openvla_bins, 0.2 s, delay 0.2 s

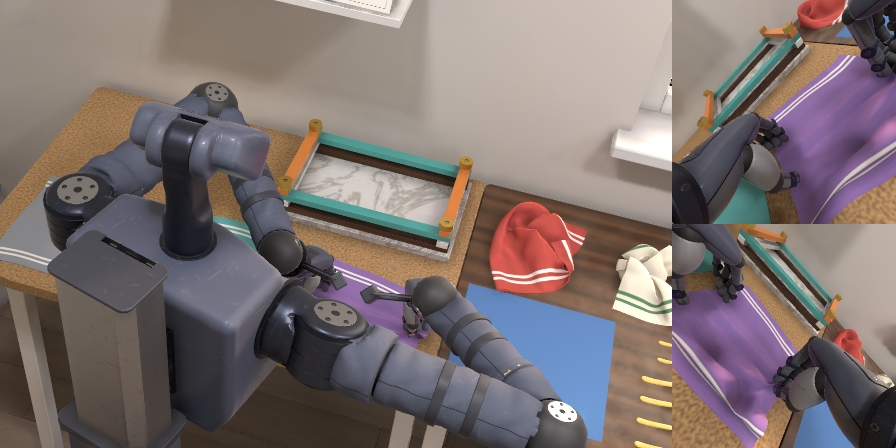R 133 180 1768, -7 71 70, 6 -70 71, 0, tips 14 33 123, 22 46 124, 3 44 124, -13 47 121, -27 49 109. L -40 131 1818, -7 71 70, -49 58 -65, 48, tips 14 -15 125, 21 -79 126, 4 -78 126, -12 -79 122, -28 -81 110. Base. Camera 2144, 8 -72 -69

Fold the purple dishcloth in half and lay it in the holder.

128 128 128 128 128 128 0 128 128 128 128 128 128 128 128 128 128 128 128 128 128 128 128 129 128 128 128 128 128 128 128 127 128 128 128 128 128 128 128 128 128 128 128 128 128 128 128
